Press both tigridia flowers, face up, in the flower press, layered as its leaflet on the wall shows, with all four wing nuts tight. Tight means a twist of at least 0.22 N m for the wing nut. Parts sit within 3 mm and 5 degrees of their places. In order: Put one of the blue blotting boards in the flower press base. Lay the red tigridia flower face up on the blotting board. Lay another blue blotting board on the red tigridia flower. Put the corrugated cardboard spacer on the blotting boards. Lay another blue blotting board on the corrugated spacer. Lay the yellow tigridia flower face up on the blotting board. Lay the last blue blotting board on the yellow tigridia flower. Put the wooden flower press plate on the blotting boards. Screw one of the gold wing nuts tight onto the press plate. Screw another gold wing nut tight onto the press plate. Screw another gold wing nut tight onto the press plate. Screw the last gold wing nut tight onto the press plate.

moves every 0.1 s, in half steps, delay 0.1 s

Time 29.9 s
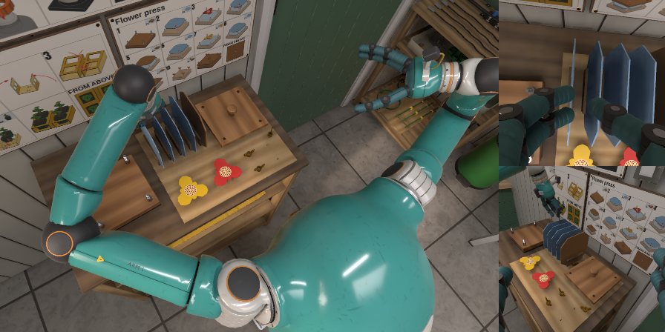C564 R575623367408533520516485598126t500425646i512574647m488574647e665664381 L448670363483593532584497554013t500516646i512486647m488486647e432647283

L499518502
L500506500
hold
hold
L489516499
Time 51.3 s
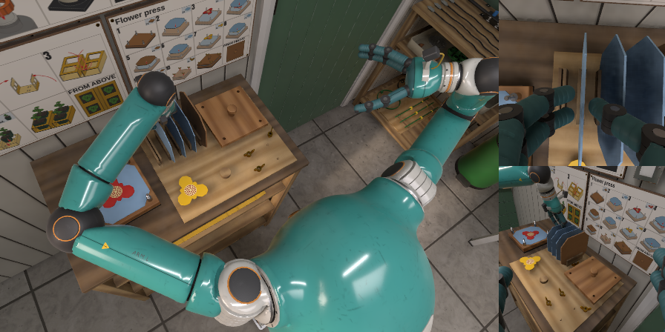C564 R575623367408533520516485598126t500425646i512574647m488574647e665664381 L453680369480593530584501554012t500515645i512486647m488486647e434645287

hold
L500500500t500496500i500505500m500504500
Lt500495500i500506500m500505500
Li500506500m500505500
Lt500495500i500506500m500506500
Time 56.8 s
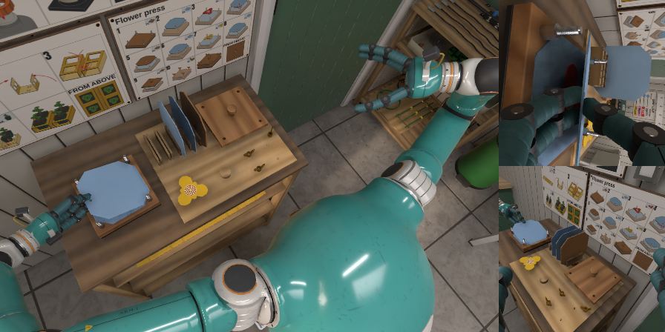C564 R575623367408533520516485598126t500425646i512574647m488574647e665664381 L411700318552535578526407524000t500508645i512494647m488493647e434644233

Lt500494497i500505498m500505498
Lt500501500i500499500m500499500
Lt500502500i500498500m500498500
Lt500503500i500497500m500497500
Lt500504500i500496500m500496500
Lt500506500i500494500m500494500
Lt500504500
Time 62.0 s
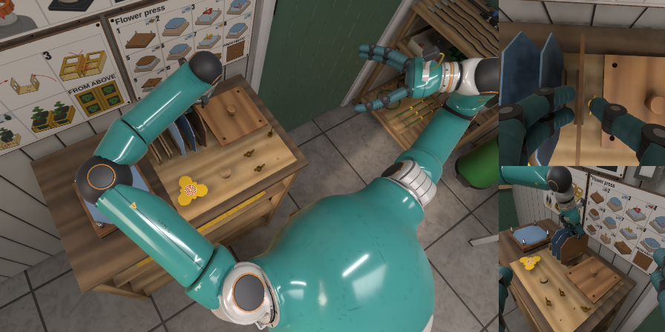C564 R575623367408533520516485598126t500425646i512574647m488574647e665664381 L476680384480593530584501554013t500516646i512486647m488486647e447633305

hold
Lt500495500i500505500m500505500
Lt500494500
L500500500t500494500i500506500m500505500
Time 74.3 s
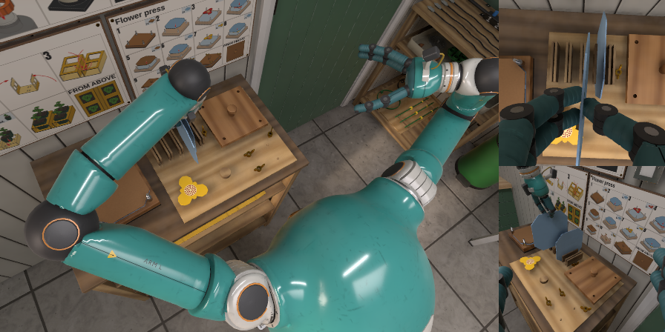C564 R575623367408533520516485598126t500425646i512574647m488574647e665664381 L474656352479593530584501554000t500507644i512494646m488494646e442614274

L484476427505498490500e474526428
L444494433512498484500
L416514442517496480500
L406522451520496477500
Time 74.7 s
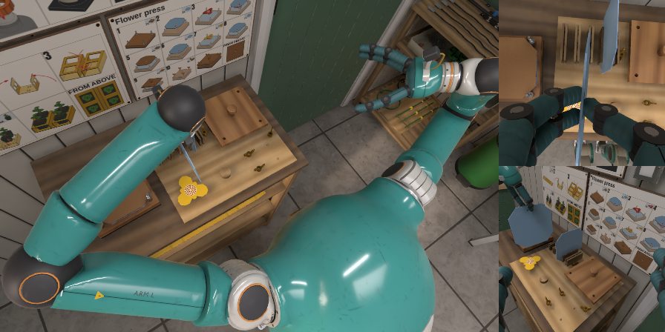C564 R575623367408533520516485598126t500425646i512574647m488574647e665664381 L468652336487592537583490555000t500507644i512494646m488494646e436623252

L404530458522496475500
L406532464521496473500
L407534467522496470500
L409538469524496468500
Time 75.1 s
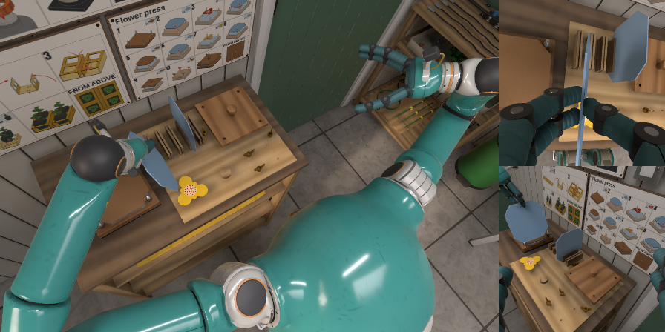C564 R575623367408533520516485598126t500425646i512574647m488574647e665664381 L448659328504586551577465554000t500507644i512494646m488494646e439635226

L412540470523498466500e526534434
L414542472525500465500
L417544475524502468500
L417550475521502466500
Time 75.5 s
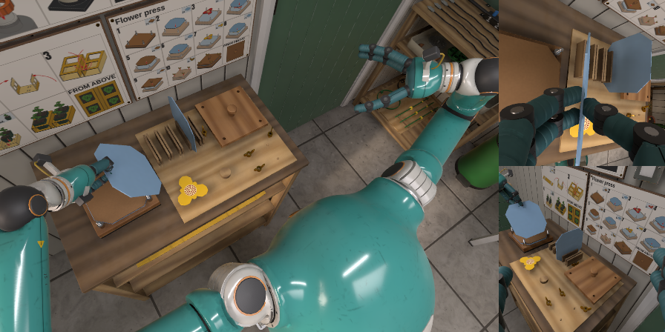C564 R575623367408533520516485598126t500425646i512574647m488574647e665664381 L429667321525571566563436545000t500507644i512494646m488494646e443641216

L422556477521504466500
L427562480519504467500
L443570486517504472500
L460572491514504477500
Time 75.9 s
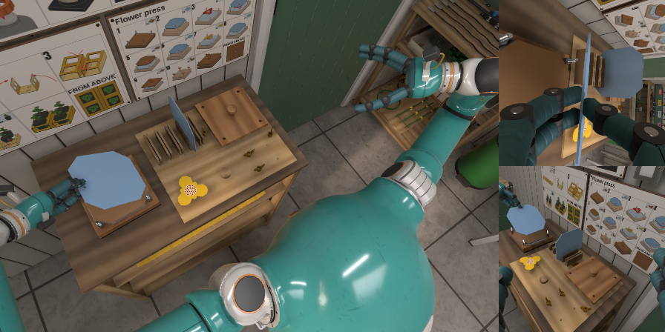C564 R575623367408533520516485598126t500425646i512574647m488574647e665664381 L413679317542551575544416532000t500507644i512494646m488494646e440641222

L478560496509504483500
L494542502507502489500
L501522504
L502506501
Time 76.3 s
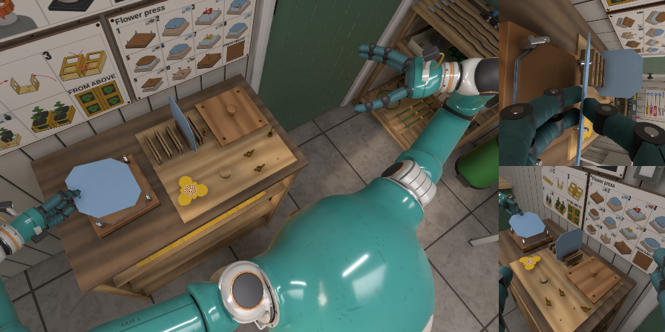C564 R575623367408533520516485598126t500425646i512574647m488574647e665664381 L409691316549540577535409525000t500507644i512494646m488494646e436641229

hold
hold
L503510503501498496500
L507522504502498491500
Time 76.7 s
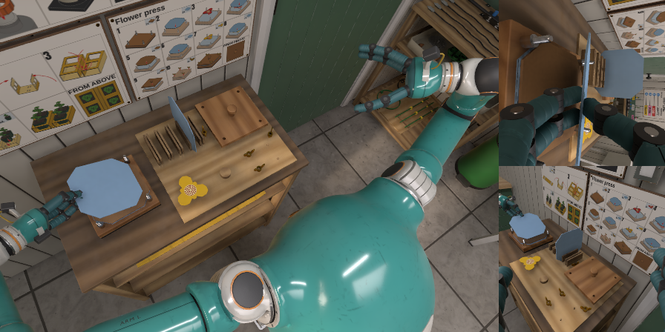C564 R575623367408533520516485598126t500425646i512574647m488574647e665664381 L409691317549540578534409524000t500507644i512494646m488494646e436641230

L510528505501498489500
L510528505502496491500
L505522503
L502514499501500498500
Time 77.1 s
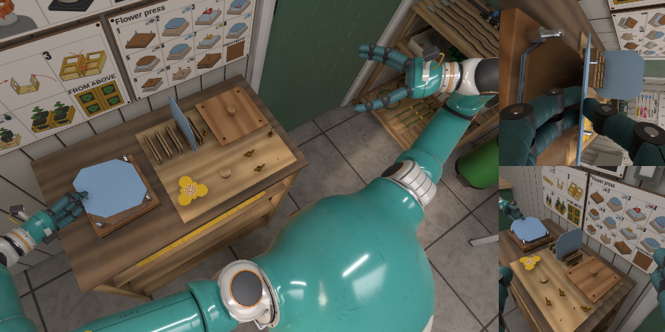C564 R575623367408533520516485598126t500425646i512574647m488574647e665664381 L411697318550535579528407524000t500507644i512494646m488494646e435642232

L502508499
Lt500479488i500519490
hold
hold
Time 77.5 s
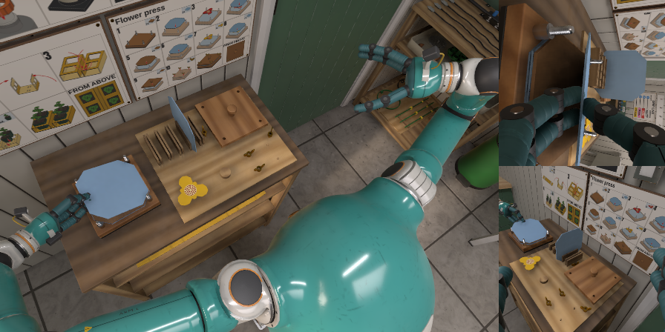C564 R575623367408533520516485598126t500425646i512574647m488574647e665664381 L411698318550535579527407524000t500508644i512494646m488494646e434642233

Lt500489494i500510495m500509496
Lt500499500i500501500m500501500
Lt500501500i500498500m500499500
Lt500502500i500497500m500497500
Lt500503499i500497499m500496499
Lt500505500i500494500m500495500
Lm500495500
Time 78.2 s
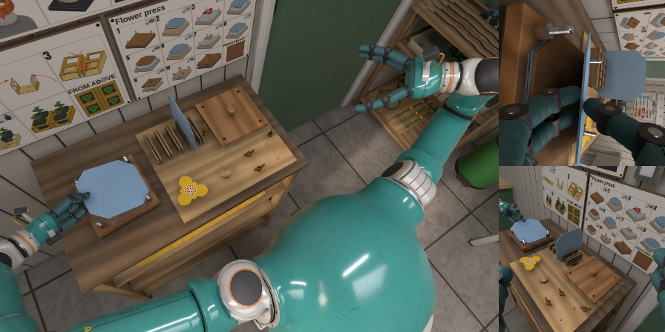C564 R575623367408533520516485598126t500425646i512574647m488574647e665664381 L411698318550535579527407524005t500512644i512490646m488489646e434642233

Lt500503501
L498500501497500503500t500502501
L496502499491500511500i500499500
L495506497488500516500
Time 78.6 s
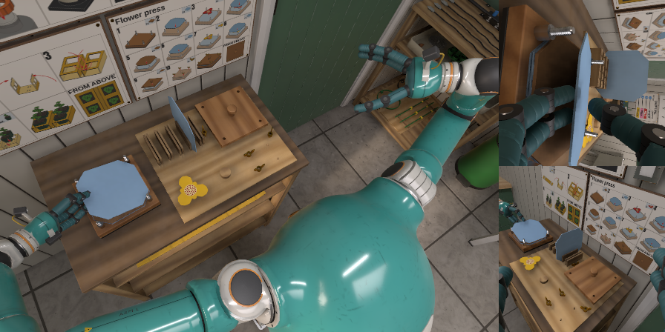C564 R575623367408533520516485598126t500425646i512574647m488574647e665664381 L411699318549539578531409527012t500515645i512486647m488486646e435642232

L494512495488500516500m500500501
L490514495492500515500
L487514491493500511500
L481510487495500506500
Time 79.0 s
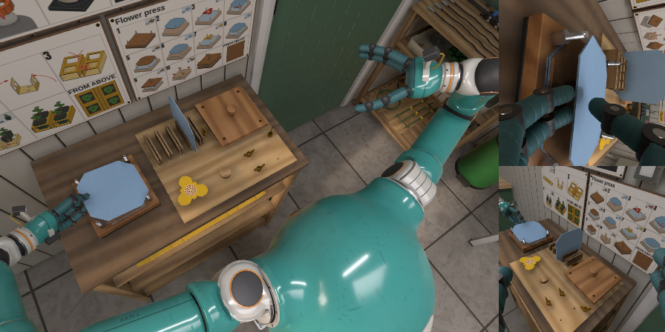C564 R575623367408533520516485598126t500425646i512574647m488574647e665664381 L409702316544549575540414533012t500515645i512485647m488486647e436641230

L473502481497500503500
L471486480497500505500
L474464483493500511500
L477456486491498513500
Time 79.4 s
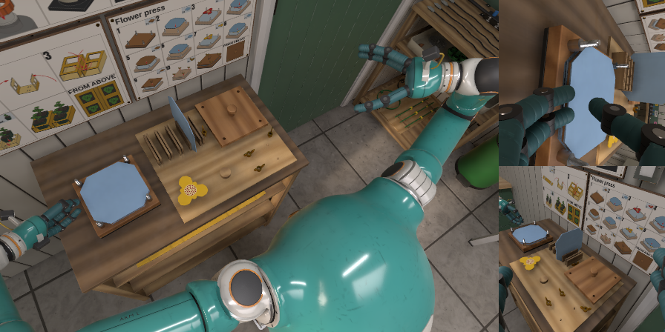C564 R575623367408533520516485598126t500425646i512574647m488574647e665664381 L403699312542554573544418536012t500515645i512485647m488486647e436641229

L484460488493498512500
L489474493494500508500
L495488497
hold
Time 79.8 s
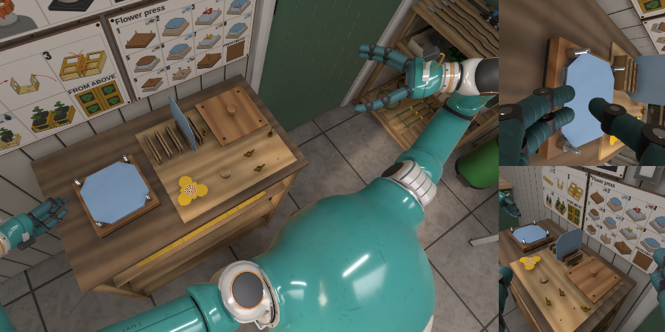C564 R575623367408533520516485598126t500425646i512574647m488574647e665664381 L400693310538560571549422540012t500515645i512485647m488486647e437641227

hold
hold
L504484499496496501500t500508500i500492500m500492500
L510470499490492501500t500517500i500484500m500484500
L533470505482486501500t500524500i500477500m500477500
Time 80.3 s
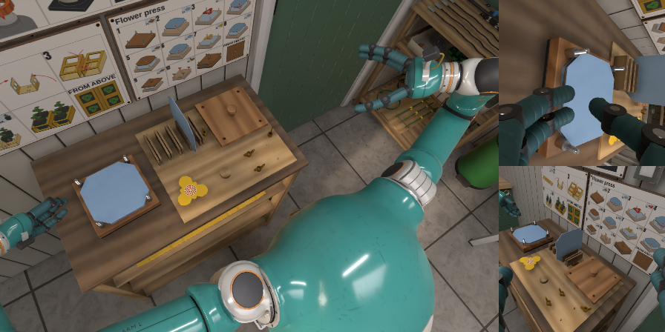C564 R575623367408533520516485598126t500425646i512574647m488574647e665664381 L401690310536562570548424543019t500519646i512482647m488482647e438640224

L555478515475480506500t500525500i500475500m500474500
L567486522471472513500
L572492524467466516500
L574496524467462516500m500496499
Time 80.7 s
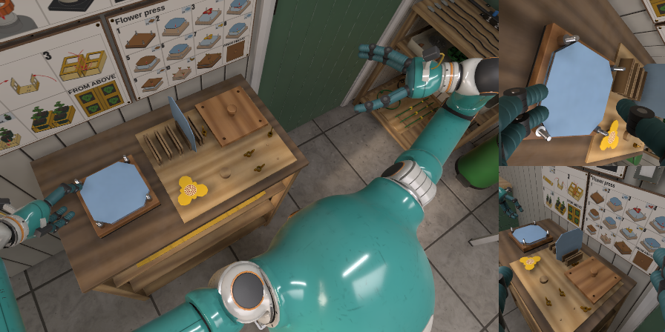C564 R575623367408533520516485598126t500425646i512574647m488574647e665664381 L413687313520577560544438565071t500545646i512457647m488456647e443639216

L572500524469460516500
L575504528470456511500
L578508529471452509500
L583510532474448504500
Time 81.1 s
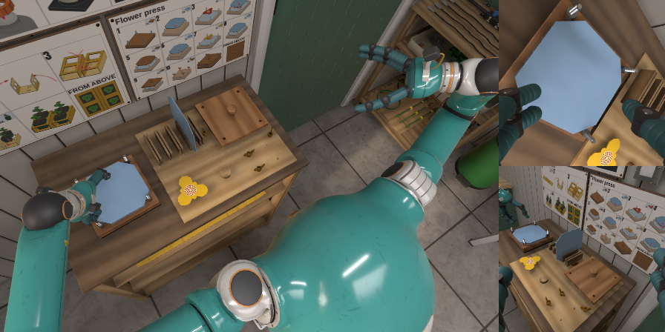C564 R575623367408533520516485598126t500425646i512574647m488574647e665664381 L429688318494591541525461589075t500547646i512454647m488454647e441637222

L589512534477444499500
L596516536477442492500e460490625
L601520537479442485500
L605524537482448476500
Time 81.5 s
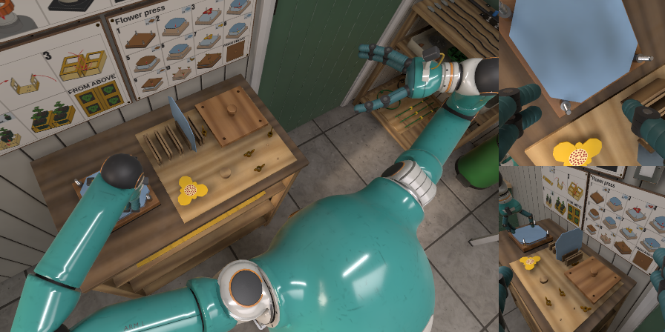C564 R575623367408533520516485598126t500425646i512574647m488574647e665664381 L448691325482597519485479596075t500547646i512454647m488454647e432635248

L607534537486454469500
L598540533488464472500
L581544528489472478500
L551542518492480488500
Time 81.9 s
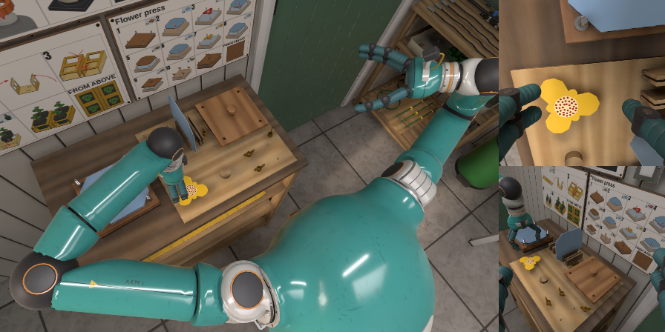C564 R575623367408533520516485598126t500425646i512574647m488574647e665664381 L471698333497600504453495588075t500547646i512454647m488454647e432637270

L523536508494488495500e503508530
L507520502
hold
hold
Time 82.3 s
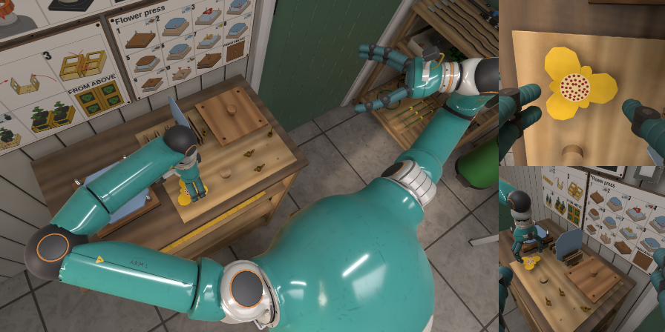C564 R575623367408533520516485598126t500425646i512574647m488574647e665664381 L476704334500600501446500584075t500547646i512454647m488454647e432638274

L498516501
L496534499498502499500
L496536499
L498526501
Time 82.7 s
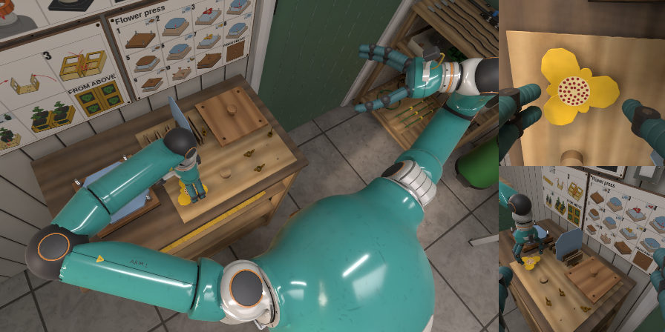C564 R575623367408533520516485598126t500425646i512574647m488574647e665664381 L475709334501600500446501584075t500547646i512454647m488454647e431640275

L499514498
hold
L500500500
hold
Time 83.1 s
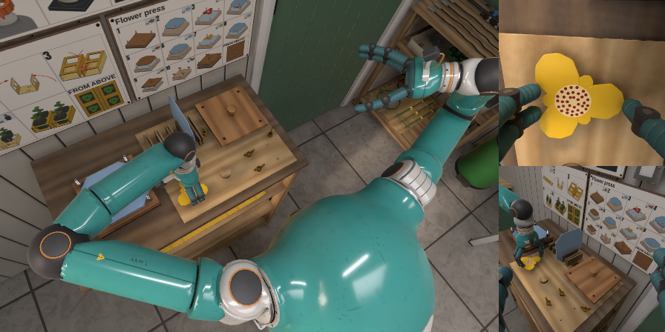C564 R575623367408533520516485598126t500425646i512574647m488574647e665664381 L475712334501600500446501584075t500547646i512454647m488454647e431641275

Lt500496500i500504500m500504500
Lt500488500i500512500m500512500
Li500512500m500512500
Lt500489500i500507500m500512500
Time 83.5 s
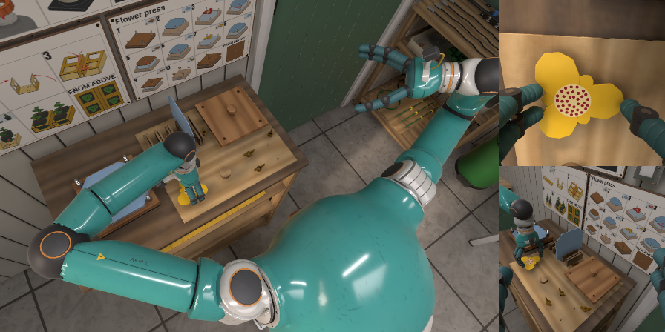C564 R575623367408533520516485598126t500425646i512574647m488574647e665664381 L475712334501600500446501584063t500540646i512460647m488460647e431641275

Lt500499500i500500499m500501500
Lt500497499i500501499m500502499
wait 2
Lm500502500
L500500500
hold
L500498500
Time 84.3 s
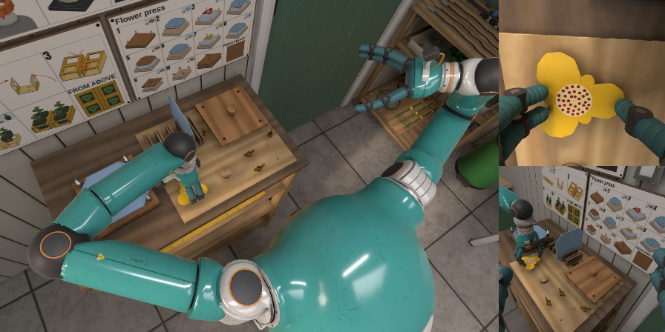C564 R575623367408533520516485598126t500425646i512574647m488574647e665664381 L475712334501600500446501584061t500539645i512461646m488461646e431641275

hold
L500496500
L500494500
L500480500
L498460499
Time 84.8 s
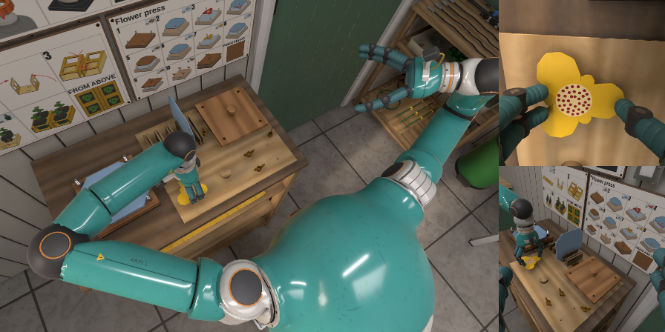C564 R575623367408533520516485598126t500425646i512574647m488574647e665664381 L475710334501600500447501584061t500539645i512461646m488461646e431640275

L483442499506500505500
L465432496514498511500
L433436491522498518500e500470425
L400446488530498524500
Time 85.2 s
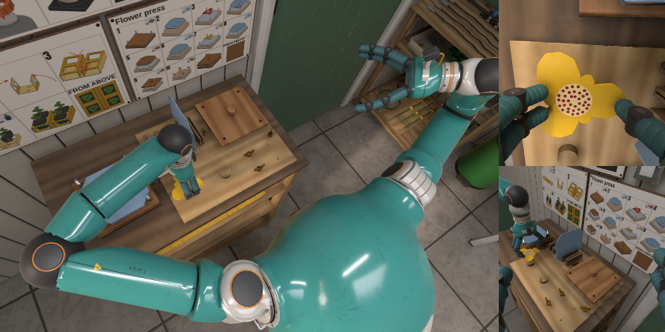C564 R575623367408533520516485598126t500425646i512574647m488574647e665664381 L469697334495600507446491584061t500539645i512461646m488461646e432635264

L385460486522498518500
L379472488
L381482492492496494500
L389494494478496484500
